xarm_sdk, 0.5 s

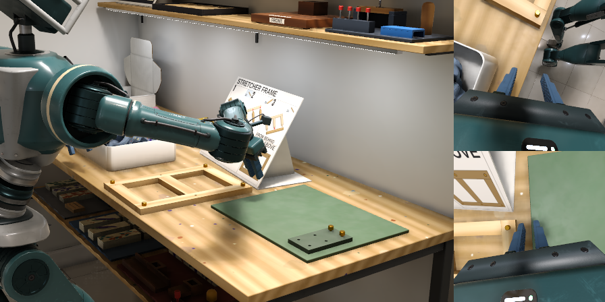R 590 -202 875, 42 -1 -91, -2 -100 1, 18. L 322 293 889, 0 -42 -91, -100 -1 0, 50. Base. Camera -669 -1429 1445, 66 70 -28, 73 -68 1
right.set_servo_cartesian([589.6, -202.2, 874.9, 179.7, -24.9, -1.2])
right.set_gripper_position(140)
left.set_servo_cartesian([322.0, 293.0, 889.5, -180.0, -24.8, -89.6])
left.set_gripper_position(385)
base.move(0.0, 0.0, 0.0)

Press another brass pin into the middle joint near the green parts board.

right.set_servo_cartesian([565.7, -323.6, 876.0, 179.7, -24.9, -13.5])
right.set_gripper_position(163)
left.set_servo_cartesian([321.9, 292.9, 889.1, -180.0, -24.8, -89.6])
base.move(0.1, 0.0, 0.0)
